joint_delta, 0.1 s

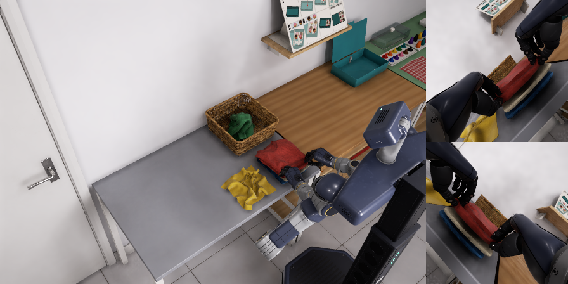R joints 88 48 -147 123 -57 -46 84, 408 -95 868, 64 13 -76, 70 32 64, 2, tips 17 36 125, 22 53 126, 4 54 127, -13 47 122, -28 49 110. L joints 69 41 -143 120 -55 -65 82, 403 49 866, 65 -9 -76, -71 27 -65, 1, tips 16 -42 122, 21 -58 125, 4 -58 125, -12 -53 122, -27 -55 109. Torso joints 549. Base. Camera -364 1055 2389, 55 -40 -73, -59 -81 0

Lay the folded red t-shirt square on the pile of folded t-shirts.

R488509498502498487511498t500521492i498487495m500492496r500500500l500500500 L499500502504508498493499t501491496i500507498m500504498r500500500l500500500 B500500500
